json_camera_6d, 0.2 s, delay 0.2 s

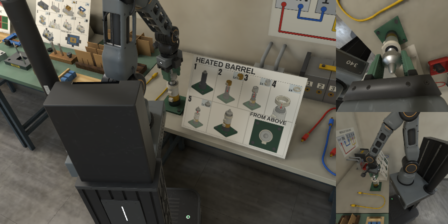R 15 -155 1298, 10 72 69, 71 -53 45, 43. Base. Camera 1769, -10 -72 -69
{"arm": {"position": [0.015, -0.155, 1.298], "rotation": [-0.694, -0.446, 0.565, 0.713, -0.534, 0.455], "gripper": 0.043}, "base": [0.000, 0.000, 0.000]}

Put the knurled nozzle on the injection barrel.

{"arm": {"position": [0.015, -0.150, 1.301], "rotation": [-0.694, -0.442, 0.569, 0.713, -0.534, 0.455], "gripper": 0.030}, "base": [0.000, 0.000, 0.000]}
